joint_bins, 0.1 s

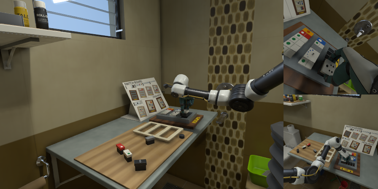R joints 27 43 67 1 -97 87, 401 -661 87, 0 -1 -100, -30 -95 1, 41, tips 15 19 124, 24 74 126, 7 75 125, -10 43 56, -22 42 51. Torso joints 365. Base. Camera 367 400 393, 28 -94 -18, -96 -28 -4

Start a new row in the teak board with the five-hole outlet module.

128 128 128 128 128 128 70 128 128 128 128 128 128 128 128 128 128 128 128 128 128 128 128 128 128 128
